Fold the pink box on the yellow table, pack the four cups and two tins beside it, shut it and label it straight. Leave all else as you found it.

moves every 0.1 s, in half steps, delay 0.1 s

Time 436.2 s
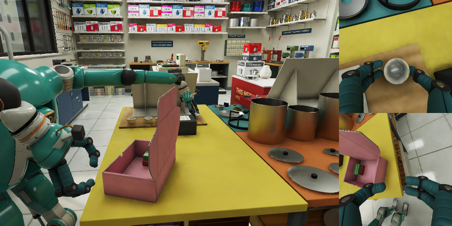C516 R457568355547582532496538408036t500473629i512526630m488526631e360529310 L539596566543590490477500403053t500535645i512466647m488466646e442538550

Lt500495500i500505500m500505500
Lt500495500i500505500m500505500
Lt500499500i500501500m500505500
Lt500499500i500501500m500501500
Lt500495498i500503499m500502499
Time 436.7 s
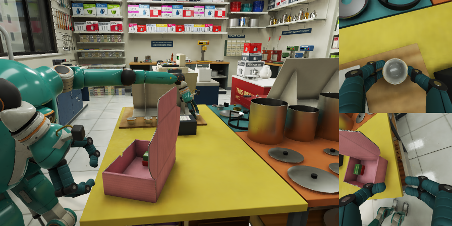C516 R457568355547582532496538408036t500473629i512526630m488526631e360529310 L539596566543590490477500403043t500531646i512470647m488471647e442538550

Lt500493498i500505499m500503499
hold
Lm500504499
hold
hold
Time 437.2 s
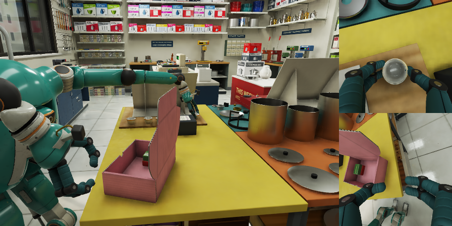C516 R457568355547582532496538408036t500473629i512526630m488526631e360529310 L539596566543590490477500403042t500530645i512470647m488471646e442538550

hold
L500494500
L502458499
L501418496501502502500
L490404484
L482412473
